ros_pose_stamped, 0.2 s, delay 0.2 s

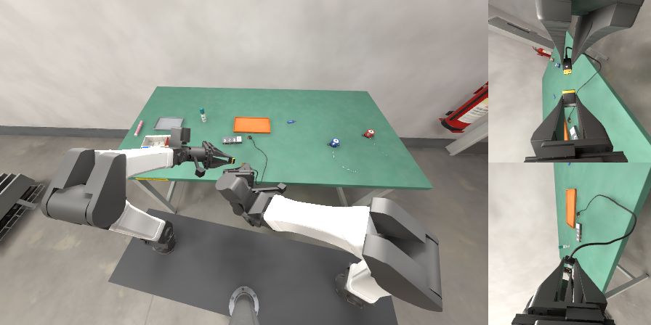R 347 69 991, 87 33 -37, -40 2 -92, 18. L 372 147 985, 42 -81 -40, -57 10 -81, 21. Camera 24 15 1495, 56 12 -82, 20 -98 0
right_pose: {position: {x: 0.3470, y: 0.0689, z: 0.9914}, orientation: {x: -0.643, y: 0.523, z: -0.279, w: 0.485}}
right_gripper: {position: 0.0181}
left_pose: {position: {x: 0.3725, y: 0.1473, z: 0.9848}, orientation: {x: 0.386, y: -0.741, z: 0.549, w: 0.001}}
left_gripper: {position: 0.0212}

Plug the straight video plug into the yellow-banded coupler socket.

right_pose: {position: {x: 0.3467, y: 0.0764, z: 0.9911}, orientation: {x: -0.645, y: 0.510, z: -0.303, w: 0.482}}
right_gripper: {position: 0.0080}
left_gripper: {position: 0.0112}
